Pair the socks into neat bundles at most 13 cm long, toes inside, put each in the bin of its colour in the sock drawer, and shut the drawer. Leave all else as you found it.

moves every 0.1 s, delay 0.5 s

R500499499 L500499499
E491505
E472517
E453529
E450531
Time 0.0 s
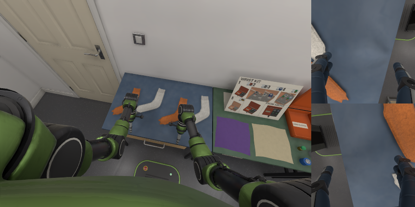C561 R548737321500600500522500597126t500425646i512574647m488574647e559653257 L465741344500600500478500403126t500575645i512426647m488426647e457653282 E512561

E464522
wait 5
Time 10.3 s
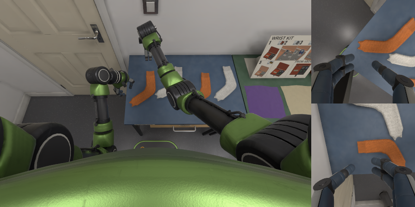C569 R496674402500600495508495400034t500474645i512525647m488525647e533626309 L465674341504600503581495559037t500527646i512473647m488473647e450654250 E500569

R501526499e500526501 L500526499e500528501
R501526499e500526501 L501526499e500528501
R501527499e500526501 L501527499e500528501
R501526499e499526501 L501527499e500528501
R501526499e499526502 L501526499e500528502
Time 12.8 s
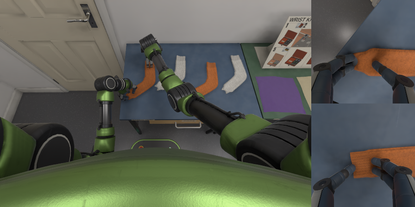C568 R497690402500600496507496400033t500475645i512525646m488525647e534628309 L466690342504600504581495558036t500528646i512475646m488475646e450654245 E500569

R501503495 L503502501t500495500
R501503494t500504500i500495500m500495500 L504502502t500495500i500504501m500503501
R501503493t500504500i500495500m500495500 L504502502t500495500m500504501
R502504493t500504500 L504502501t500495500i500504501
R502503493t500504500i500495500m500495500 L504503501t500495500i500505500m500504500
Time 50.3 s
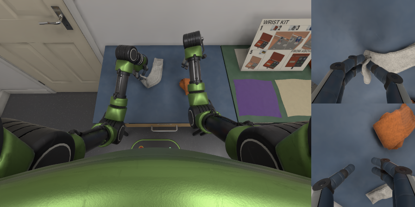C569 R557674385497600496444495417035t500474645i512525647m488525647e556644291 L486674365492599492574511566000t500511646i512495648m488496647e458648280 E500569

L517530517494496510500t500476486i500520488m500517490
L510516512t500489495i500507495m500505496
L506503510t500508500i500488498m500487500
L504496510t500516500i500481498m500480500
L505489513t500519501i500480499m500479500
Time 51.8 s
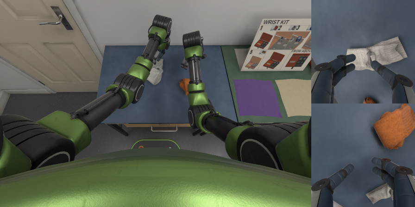C569 R556674385497600496444495417041t500470645i512528647m488528647e556643291 L507670389469591473560540569033t500526645i512475646m488476646e478622314 E500569

R444500526499491501500 L447501448511505486500
R444500526498490501500 L447501448511505486500
R444500526499490501500 L448501449511505486500
R457499520499493501500 L459500459509504489500
R473499512500496501500 L476500475
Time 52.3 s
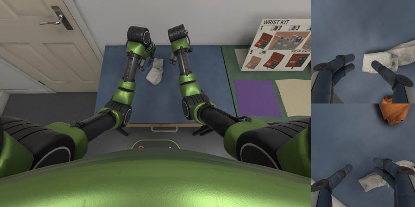C569 R537675395497600493454492412044t500469645i512530647m488530647e549637301 L490667374485598488570519569035t500526646i512474646m488475646e463643292 E500569

hold
hold
hold
hold
R501518497 L503500492504505505500
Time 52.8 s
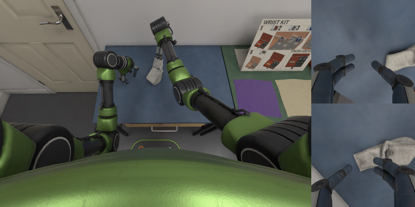C569 R515675406497599490466489407044t500469645i512530647m488530647e539624314 L470667355505600504576494565035t500526646i512474646m488475646e451653264 E500569

R500536496 L506502486508511509500
R500545496 L509503481511515512500
R500539497t500504500i500496500m500496500 L509503480511517514500
R500524497i500495500m500495500 L509503480511518514500
R500512496t500505500i500495500m500495500 L509504480511518514500
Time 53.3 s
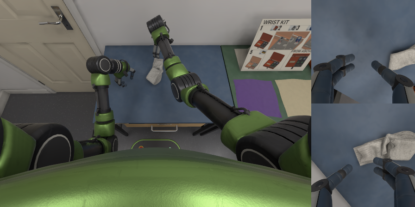C569 R512675408497599490467489406044t500469645i512530647m488530647e537622315 L467667352507600506576491564035t500526646i512474646m488475646e450653261 E500569

R500504496t500505500i500495500m500495500 L509504480511518513500
R499503494i500495500m500495500 L509504480511518513500
R499503494t500504500i500495500m500495500 L508503480510519514500
R499503494t500504501i500495500m500495500 L508503480509519514500
R499503494i500495500m500495500 L508503481509519513500
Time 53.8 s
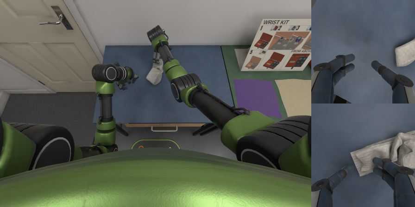C569 R512689407497599490467489406039t500471645i512527647m488527647e537622315 L469668347494598519588496548035t500526646i512474646m488475646e450654251 E500569

R500503494t500504501i500495500m500495500 L508504481509519513500
R500504493t500505500i500495500m500495500 L508504481508520513500
R499504493t500506500i500495500m500495500 L508504481508520513500
R499504493t500506500i500495500m500495500 L508504481508520513500
R499504494t500505500i500495500m500495500 L508504481508520513500
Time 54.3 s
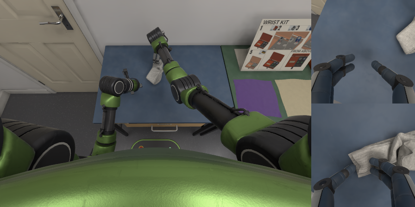C569 R512690407497600491467490406028t500476645i512521647m488521647e537623314 L472670340483592536597508524035t500526646i512474646m488475646e447653238 E500569

R499504494t500505500i500495500m500495500 L508503482507520513500
R499504494t500505500i500495500m500495500 L507504482507520513500
R500504494t500505500i500495500m500495500 L507504482507520513500
R500504494t500505500i500495500m500495500 L507504482507521513500
Rt500505500i500495500m500495500 L507503483507521513500
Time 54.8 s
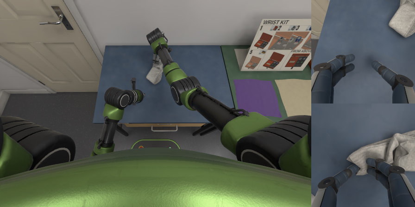C569 R511690405497600491467490406014t500483645i512514647m488514647e537624313 L475672333479583552597524499035t500526646i512474646m488475646e442650228 E500569

R500501495501499500500t500506500i500495500m500495500 L507504483506521512500
R500488490506499500500t500501500i500495500m500494500 L507504483506521512500
R499472482511500499500t500501499i500494500m500493500 L506504483507521512500
R498460472515500499500t500510496i500494497m500493497 L506503482507521512500
R497455462517500498500t500523488i500485492m500485491 L506503481507521512500
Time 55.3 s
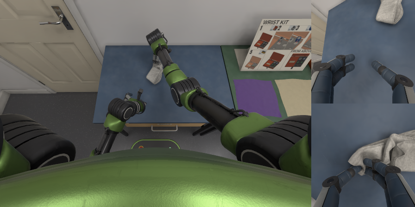C569 R511690404496599491467490406003t500488646i512508647m488508647e537625312 L478673326482573566587543477035t500526646i512474646m488475646e434647220 E500569

R497461453516500498500t500534480i500477486m500477485 L507503482507521512500
R497468448516500498500t500535476i500474484m500473483 L506503483506521512500
R496478444516500499500t500534477 L506504484506521512500
R496488442516500499500 L506503484506521512500
R496500441517500499500 L506504483507522512500
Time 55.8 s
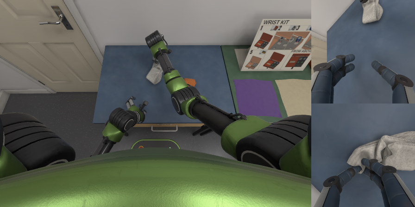C569 R510683400497600500467499405000t500488647i512504648m488504648e538633303 L480674319491564576569559458035t500526646i512474646m488475646e425643214 E500569

R497512443518500498500i500475485 L506503483507522512500
R497527451519500498500 L506504483507522511500
R498536461519500498500t500533478m500474484 L506503484507521511500
R498530472515500499500t500525485i500483490m500482489 L506503484507521511500
R499517480t500511494i500495496m500495496 L505503485506520511500
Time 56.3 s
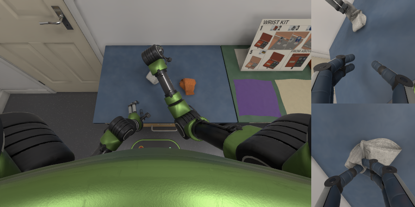C569 R508672381500597523468521408000t500492645i512503646m488504647e543647280 L483676313505556583544573448035t500526646i512474646m488475646e416638212 E500569

R499503485t500491500i500513500m500513500 L504502489504515508500
R499496486t500483500i500520500m500520500
R499489484t500480500i500522500m500521500
R499482482t500495501i500506501m500506501 L501500499
R499468488498500500500t500496500i500505500m500505500
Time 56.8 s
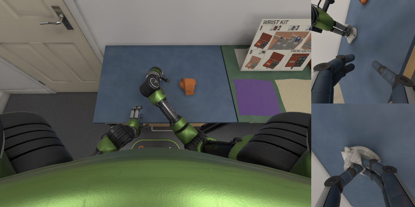C568 R507681364503589546469544416000t500491645i512503646m488504647e554653258 L486677307522550584516583447035t500526646i512474646m488475646e407633212 E500569

R498458499496499500500t500491500i500510500m500509500
R497463523492497500500t500482500i500518500m500518500
R497477545487496499500t500484500
R496490562484495499500
R496495570483494499500 L504500502
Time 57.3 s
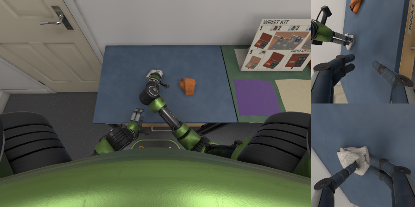C569 R506679358502587549469547418031t500475645i512523646m488523646e557654253 L487677304529549582503586448035t500526646i512474646m488475646e404632212 E500569

R496497571483494499500i500502500 L520500508498500501500
R497497571483494500500 L539499515496500503500
R497498571483494500500 L555499521495500504500
R497498572484494500500 L559498522494500504500
R497498571484494500500 L544499516
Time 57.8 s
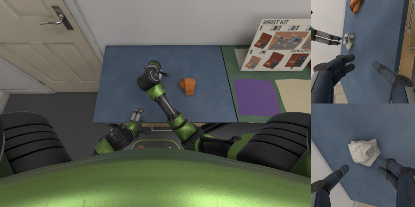C568 R505668367501592538472537411061t500460646i512538646m488538647e548651266 L487678305529549582503586448035t500526646i512474646m488475646e404632212 E500569

R497498566485495500500 L525499508
R498497547489496500500
hold
hold
R500499501
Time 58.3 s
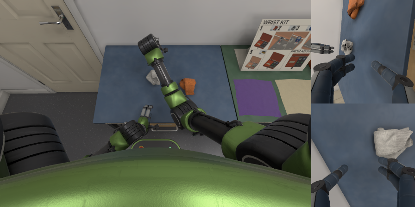C569 R503668395500599515480514403064t500459645i512540646m488540647e537638295 L501678310528553580500583445035t500526646i512474646m488475646e415643226 E500569

hold
hold
hold
hold
L501499499
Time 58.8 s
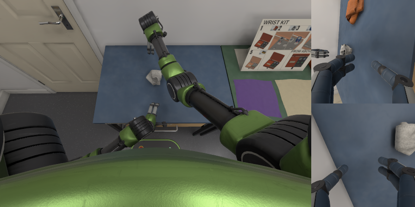C569 R502668412500600500485500401064t500459645i512540646m488540647e533620315 L507678311527555579499582443035t500526646i512474646m488475646e421647231 E500569

B493499500
B479497500
B463495500
B451494500
B444493501
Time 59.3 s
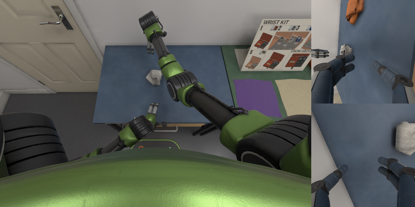C569 R502668413500600500485500401064t500459645i512540646m488540647e533620315 L507678312527555579499582443035t500526646i512474646m488475646e421647231 E500569

B441493501
B445493500
B454494500
B467496500
B482498500
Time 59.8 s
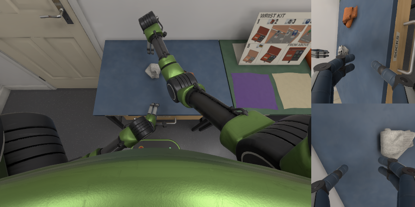C569 R502667412500600500485500401064t500459645i512540646m488540647e533620317 L507677310527555579499582443035t500526646i512474646m488475646e420647233 E500569

hold
hold
hold
hold
R501497496
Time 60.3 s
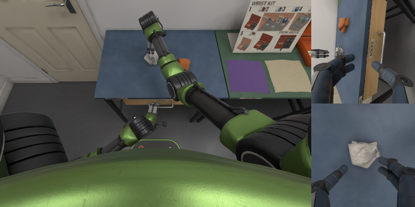C568 R502667414500600501485501401064t500459645i512540646m488540647e532620319 L507677313527555579499582443035t500526646i512474646m488475646e421647234 E500569

hold
hold
hold
hold
hold
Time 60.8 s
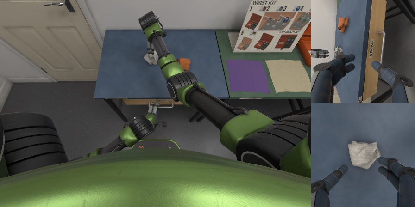C569 R502668412500600500485500401064t500459645i512540646m488540647e533620315 L507678311527555579499582443035t500526646i512474646m488475646e421647231 E500569

hold
hold
hold
L501522504
L501544508
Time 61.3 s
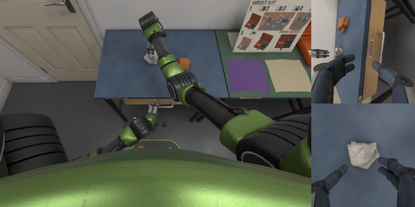C569 R502668413500600500485500401064t500459645i512540646m488540647e533620315 L507678312527555579499582443035t500526646i512474646m488475646e421647231 E500569

L501563512
R501502499 L501569513
R500520497 L502567515
R499539495 L503561518
R499548494 L505548522
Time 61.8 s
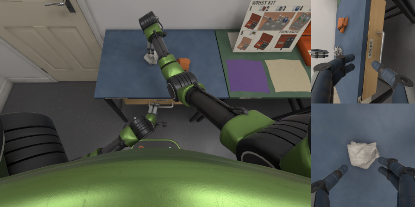C569 R502668413500600500485500401064t500459645i512540646m488540647e533620316 L507680312527555579499582443035t500526646i512474646m488475646e421647231 E500569

R500545496 L506535525
R501539497 L508525526
R501535498 L508520526
R501524498 L506512519
R500513498500500500500
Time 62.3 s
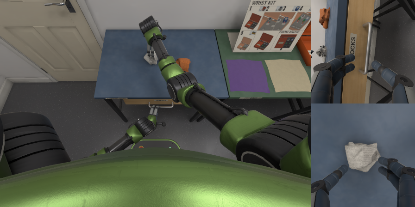C569 R502675412500600500485500401064t500459645i512540646m488540647e533620315 L508706319527555579499582443035t500526646i512474646m488475646e425648231 E500569

R501508497 L501502503
Rt500504501i500496500m500496500 Lt500496500i500504500m500504500
Rt500505501i500495500m500495500 Lt500495500
Rm500495500 Lt500495500i500504500m500505500
Rt500505500i500495500m500495500 Lt500495500i500504500m500505500
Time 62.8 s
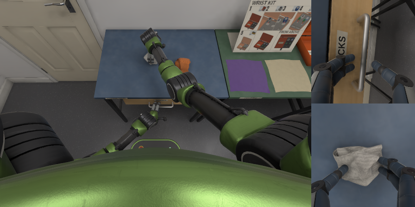C569 R502688412500600501485501401063t500460645i512540646m488540647e532620315 L510716329527555579499582443035t500526646i512474646m488475646e435651236 E500569

Rt500505500i500495500m500495500 Lt500495500i500504500m500505500
Rt500500501i500495500m500495500 Lt500495500i500504500m500505500
Rt500499501i500495500m500495500 Lt500495500i500504500m500505500
Ri500495500m500495500 Lt500495500i500504500m500505500
Ri500495500m500495500 Lt500495500i500504500m500505500
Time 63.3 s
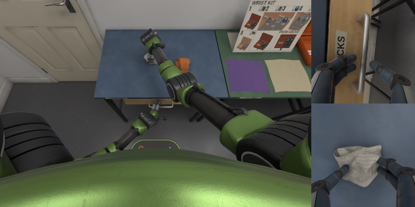C569 R502688413500600502485502401057t500462645i512536646m488536647e532620315 L510716329527555579499582443026t500522646i512478646m488479646e436651237 E500569

Ri500495500m500495500 Lt500495500i500504500m500505500
Ri500495500m500494500 Lt500495500i500504500m500505500
Ri500495500m500494500 Lt500499500i500504500m500505500
Ri500495500m500494500 Li500504500m500505500
Ri500495500m500494500 Li500499500m500505500
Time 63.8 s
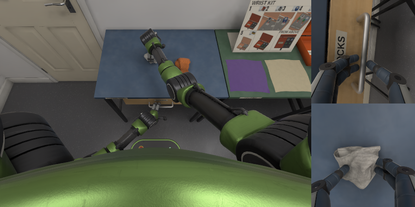C568 R502688413500600502485502401051t500462645i512529647m488531647e532620316 L510716330527555579499582443013t500515646i512484646m488486646e436651237 E500569

Ri500495500m500494500 Lt500492497i500504498m500504498
Ri500495500m500494500 Lt500479489i500514493m500513493
Ri500495500m500494500 Lt500469481i500523489m500521488
Ri500495500m500494500 Lt500468479i500525487m500523486
Ri500494499m500493499 Lt500470481m500521488
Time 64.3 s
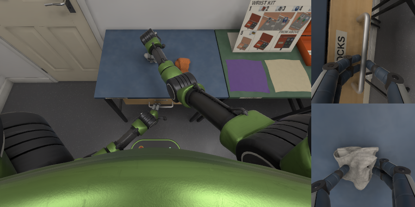C568 R502688413500600502485502401045t500462645i512523647m488524647e532620315 L510716330527555579499582443006t500512646i512487647m488492647e436651237 E500569

Ri500494499m500493499 Lt500474483i500517491
Ri500494499m500493499 Li500515492
Ri500495500
Ri500495500m500494500
Ri500495500m500494500 Li500516490
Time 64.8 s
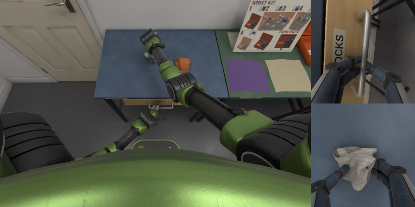C569 R501688412500600502485502401038t500462645i512517647m488518647e532620315 L510718329527556579499582442000t500504642i512496643m488501642e436652237 E500569

Ri500494499m500494499 Lt500474482
Ri500494499m500493499 Li500516491
Ri500494499m500493499
Rt500500501i500494499m500493499
Rt500501500i500494500m500493499
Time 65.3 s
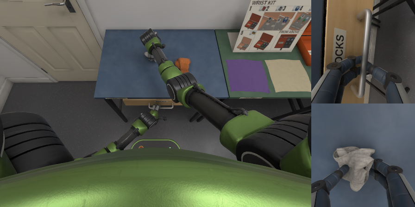C569 R501688412500600502485502401033t500461645i512512647m488512647e532621315 L510717329527555579499582443000t500505643i512496643m488501642e436652237 E500569

Rt500501500i500494500m500493499
Rt500501500i500494499
Rt500510499i500493496m500491496
Rt500501500i500496498m500496498
Rt500515498i500488494m500487493
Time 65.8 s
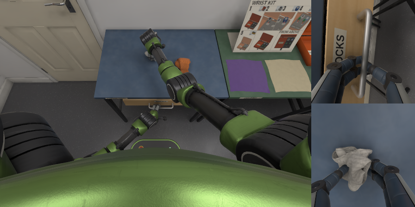C569 R502688412500600502485502401029t500460645i512506647m488507648e532621315 L510717329527555579499582443000t500505643i512497643m488502642e436652237 E500569

Rt500528493i500480489m500479488
Rt500537488i500474484m500473483
Rt500503501i500500501m500499500
Rt500516499i500493497m500491496
Rt500529492i500484490m500482489
